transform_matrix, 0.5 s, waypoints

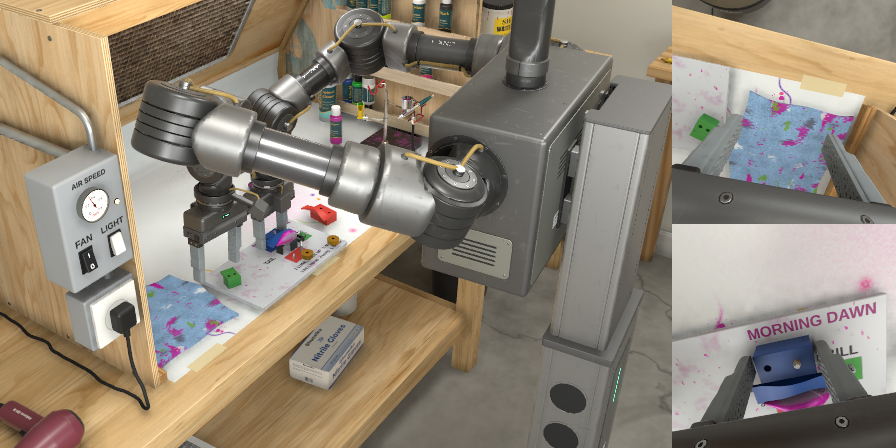R 558 -26 33, 0 0 -100, -10 -100 1, 59. L 492 241 145, 0 8 -100, 11 99 8, 78. Base. Camera -316 1232 1025, 42 -73 -53, -87 -49 -1
right matrix: 0.995 -0.100 -0.003 0.558 -0.100 -0.995 -0.005 -0.026 -0.002 0.005 -1.000 0.033; gripper: 0.059
left matrix: -0.994 0.112 0.004 0.492 0.112 0.991 0.080 0.241 0.005 0.080 -0.997 0.145; gripper: 0.078
base: 0.000 0.000 0.000

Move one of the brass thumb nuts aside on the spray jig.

right matrix: 1.000 -0.017 0.000 0.515 -0.017 -1.000 -0.003 -0.023 0.000 0.003 -1.000 0.075; gripper: 0.044
left matrix: -0.994 0.112 0.005 0.492 0.112 0.991 0.080 0.241 0.004 0.080 -0.997 0.145
